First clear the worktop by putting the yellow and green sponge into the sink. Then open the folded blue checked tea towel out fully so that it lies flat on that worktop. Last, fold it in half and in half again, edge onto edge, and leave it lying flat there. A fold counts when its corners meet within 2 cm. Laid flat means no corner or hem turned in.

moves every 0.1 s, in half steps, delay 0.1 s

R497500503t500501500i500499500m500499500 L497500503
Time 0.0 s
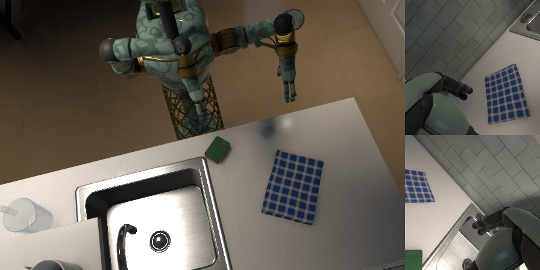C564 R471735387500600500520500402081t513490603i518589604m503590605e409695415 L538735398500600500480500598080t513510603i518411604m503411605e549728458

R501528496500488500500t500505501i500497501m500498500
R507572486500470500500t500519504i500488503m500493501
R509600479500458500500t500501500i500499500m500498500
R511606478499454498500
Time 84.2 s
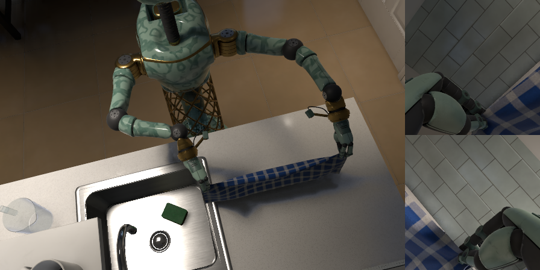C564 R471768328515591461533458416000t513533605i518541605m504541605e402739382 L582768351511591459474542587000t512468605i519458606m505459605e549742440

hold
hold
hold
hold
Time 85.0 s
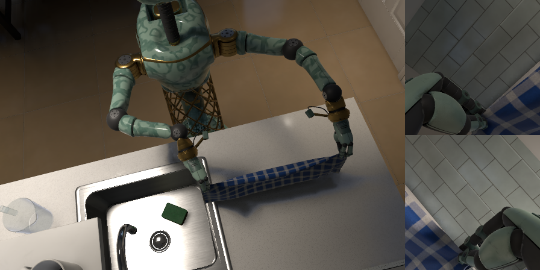C564 R471768328515591461533458416000t513533605i518541605m504541605e402739382 L582768351511591459474542587000t512468605i519458606m505459605e549742440

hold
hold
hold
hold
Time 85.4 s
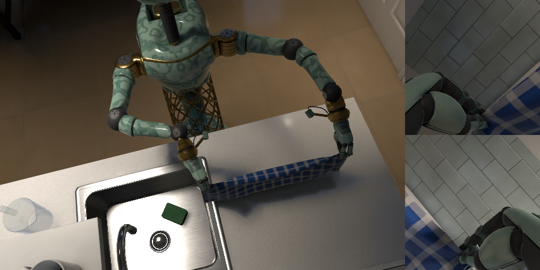C564 R471768328515591461533458416000t513533605i518541605m504541605e402739382 L582768351511591459474542587000t512468605i519458606m505459605e549742440

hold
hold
R497504503 L493502506
R497518503 L493516506
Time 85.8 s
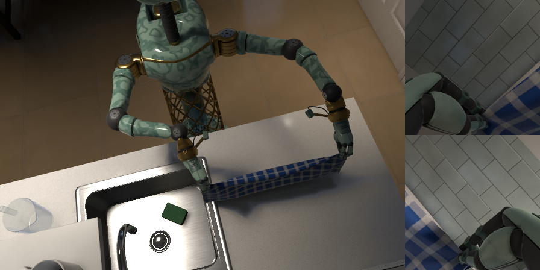C564 R471768328515591461533458416000t513533605i518541605m504541605e402739382 L582768351511591459474542587000t512468605i519458606m505459605e549742440

R495534505 L493532506
R494532516 L490532517
R490524532 L488524532
R486520557 L484518558498502499500
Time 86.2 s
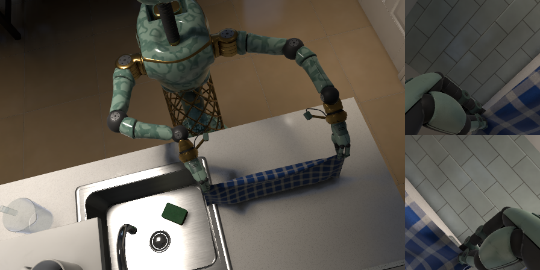C564 R471774330515591461533458416000t513533605i518541605m504541605e401741382 L581774353511591459474542587000t512468605i519458606m505459605e550743442

R481522577498502499500e484514500 L479518578498504499500
R480526588e485522500 L476524589498504499500
R480534590e496526499 L475532592498504501500
R479544586498502501500 L476542587500504500500
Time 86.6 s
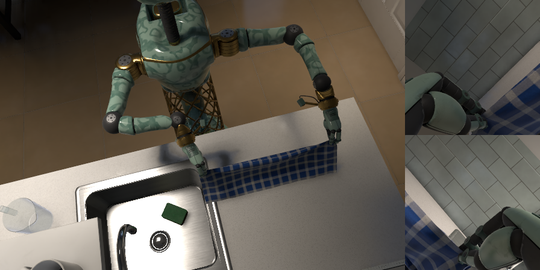C564 R467779347516590459532456416000t513533605i518541605m504541605e396744382 L578779370512589457477545586000t512468605i519458606m505459605e552747459

R481546577 L479546578500504500500
R490530546 L488530547
R496512516 L493510514
hold
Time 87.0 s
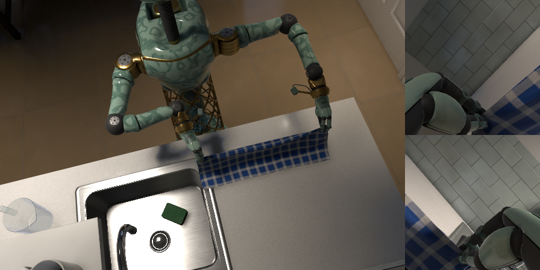C564 R465787360515589458531455416000t513533605i518541605m504541605e397749382 L575786383511589456478545587000t512468605i519458605m505459605e550750474

hold
hold
R497498505499500498500
R497498505 L495496505
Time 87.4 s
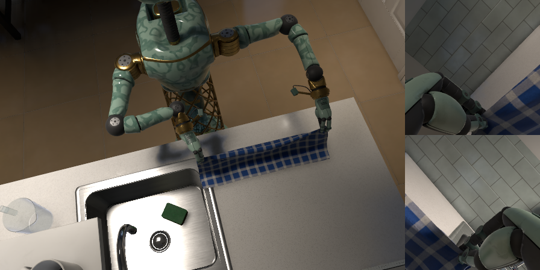C564 R465787360516590458531455416000t513533605i518541605m504541605e397749382 L575787383510589457478545587000t512468605i519458605m505459605e549750474

hold
R496500501
L496498501
hold
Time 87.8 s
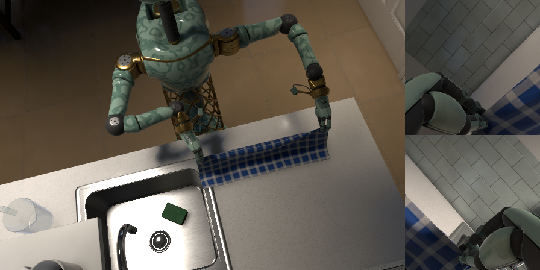C564 R465787360516589458531455416000t513533605i518541605m504541605e397749382 L575786383510589456478545587000t512468605i519458605m505459605e549750474

hold
R492522531 L490522532498502499500
R487546559498500501500 L484544558
R486552566 L484550564498502501500
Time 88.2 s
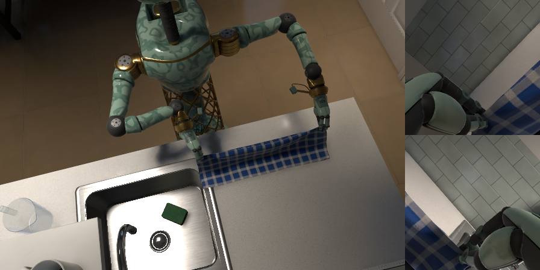C564 R464790364516589458531455416000t513533605i518541605m504541605e397750382 L575790387510589456479546587000t512468605i519458605m505459605e549751476

R487552559498502499500e524552506 L487550559500502500500
R487552551 L487550553499502498500
R488550547 L486548547
R489544542 L486544541500504500500
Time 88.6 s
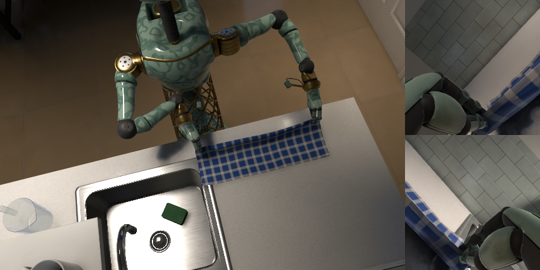C564 R462802377516589456530453417000t513533605i518541605m504541605e402761383 L572801400510588454480547586000t512468605i519458605m505459605e543757487

R489538538 L489538536
R490532534500502500500 L490530534500502500500
R491526529 L491524529
R494522524e500538516 L492520525500502500500
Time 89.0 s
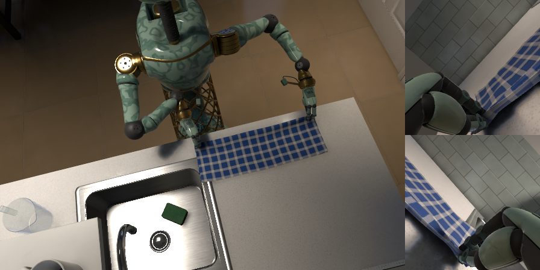C564 R460810385516588456529453417000t513533605i518541605m504541605e407768385 L570809407509588454482547586000t512468605i519458605m505459605e536768492

R494516518e487544520 L494516518
R494508508e489526513
R497504503 L497500503
hold
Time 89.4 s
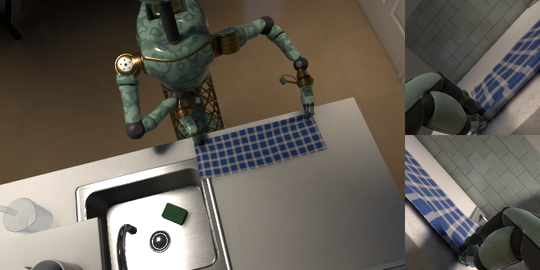C564 R459813388516589456529454416000t513533605i518541605m504541605e405776388 L570812410509588454482547586000t512468605i519458605m505459605e532772493

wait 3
L498500501
L500500500
hold
hold
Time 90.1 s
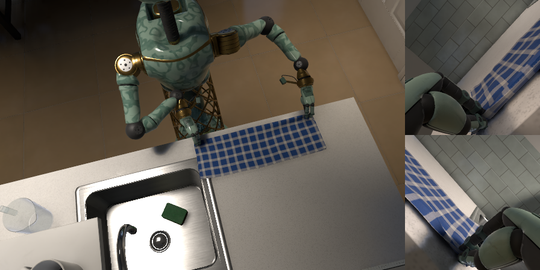C564 R459813388516589456530454416000t513533605i518541605m504541605e405776389 L570812410509588454482547586000t512468605i519458605m505459605e532772493

hold
R498494494 L498492494
R501486487 L501484487
R501480481 L501480481
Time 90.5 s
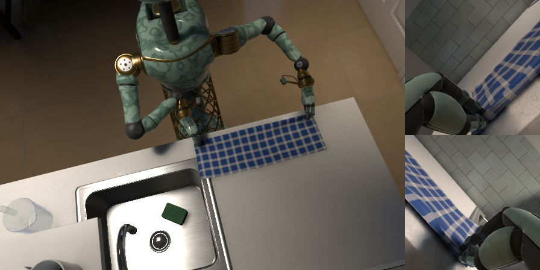C564 R459812386515589456530454416000t513533605i518541605m504541605e405775388 L570811409509588454482547587000t512468605i519458605m505459605e533771493

R502476477 L502474475500498500500
R504468470 L504466470
R505462465 L505462465
R506458461500498500500 L506456461499498498500
